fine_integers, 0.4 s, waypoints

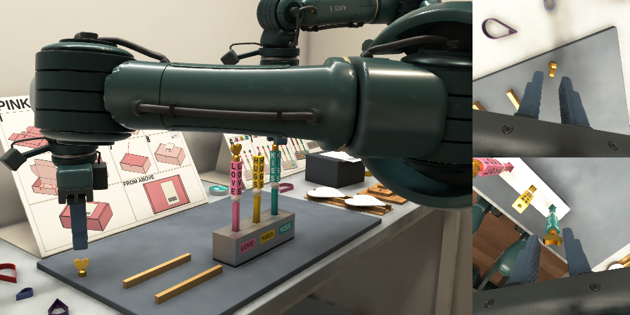R 421 -44 207, 0 0 -100, 84 -54 0, 29. L 556 272 76, 1 -1 -100, 83 -56 1, 21. Base. Camera -101 686 370, 63 -75 -22, -76 -65 1
42066,-4398,20687,-27563,-15060,-34,2869,55628,27174,7589,27623,14644,8,2118,0,0,0

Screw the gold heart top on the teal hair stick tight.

42074,-4413,20618,-18655,-25274,-35,2269,55621,27170,7578,27625,14645,7,2118,-19,-6,1
